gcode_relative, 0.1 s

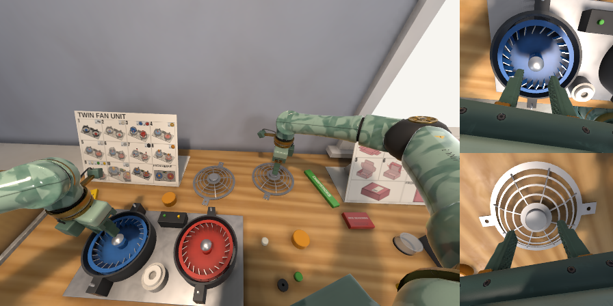R 522 -369 882, 0 0 -100, 79 -61 0, 62. L 425 219 942, 1 0 -100, -50 -86 0, 39. Base. Camera 144 -28 1384, 70 -25 -67, -34 -94 0

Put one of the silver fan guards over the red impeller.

T1 G91 G1 X0.4 Y0.1 Z-12.4
